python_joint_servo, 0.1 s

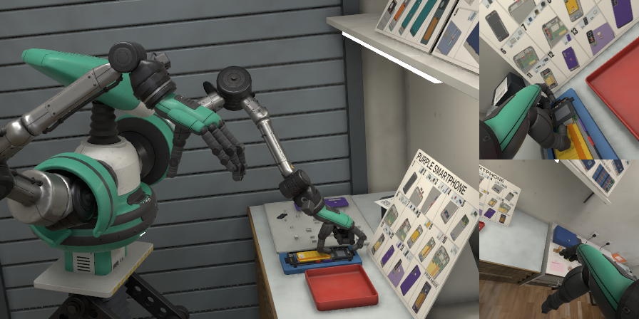R joints 20 118 20 94 -65 83 -167, 415 -413 1301, 0 0 -100, 100 0 0, 96, tips 15 -12 123, 21 106 124, 4 106 125, -13 107 122, -28 104 102. L joints -50 139 27 111 53 -45 103, 530 254 868, -1 2 -100, -96 -29 0, 32, tips 16 -16 107, 15 -82 107, 6 -44 71, -10 -40 63, -22 -39 55. Torso joints 256. Base. Camera 797 -1554 1650, -26 93 -27, 96 25 -9
right.servo_j([0.349, 2.052, 0.356, 1.641, -1.136, 1.455, -2.914])
right.gripper.move(0.096)
right.move_thumb(0.015, -0.012, 0.123)
right.move_index(0.021, 0.106, 0.124)
right.move_middle(0.004, 0.106, 0.125)
right.move_ring(-0.013, 0.107, 0.122)
right.move_little(-0.028, 0.104, 0.102)
left.servo_j([-0.864, 2.425, 0.476, 1.937, 0.927, -0.784, 1.803])
left.gripper.move(0.032)
left.move_thumb(0.016, -0.016, 0.107)
left.move_index(0.015, -0.082, 0.107)
left.move_middle(0.006, -0.044, 0.071)
left.move_ring(-0.010, -0.040, 0.063)
left.move_little(-0.022, -0.039, 0.055)
torso.move(0.256)
base.move(0.000, 0.000, 0.000)

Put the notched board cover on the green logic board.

left.servo_j([-0.856, 2.408, 0.490, 1.944, 0.940, -0.798, 1.777])
left.gripper.move(0.031)
left.move_thumb(0.015, -0.015, 0.106)
left.move_index(0.015, -0.079, 0.108)
left.move_middle(0.006, -0.043, 0.074)
left.move_ring(-0.010, -0.040, 0.065)
left.move_little(-0.021, -0.040, 0.057)
